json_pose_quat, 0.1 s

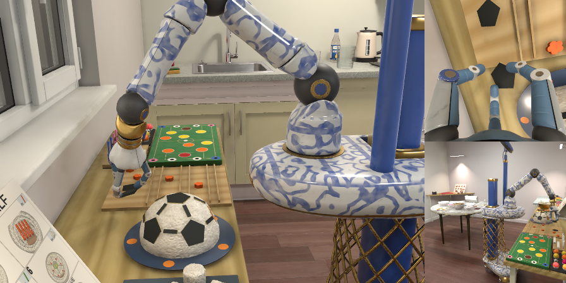R 562 2 80, 21 -34 -92, -67 64 -38, 46, tips 0 -29 146, 29 14 146, -29 15 146. Base. Camera 352 1041 536, -2 -95 -31, -100 3 -2
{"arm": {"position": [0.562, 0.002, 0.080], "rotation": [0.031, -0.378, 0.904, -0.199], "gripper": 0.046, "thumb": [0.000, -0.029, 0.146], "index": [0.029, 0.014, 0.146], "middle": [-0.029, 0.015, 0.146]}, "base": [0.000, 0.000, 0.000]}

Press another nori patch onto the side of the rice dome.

{"arm": {"position": [0.556, 0.022, 0.088], "rotation": [-0.007, -0.416, 0.902, -0.116], "gripper": 0.032, "thumb": [0.000, -0.029, 0.145], "index": [0.023, 0.013, 0.145], "middle": [-0.024, 0.014, 0.145]}}
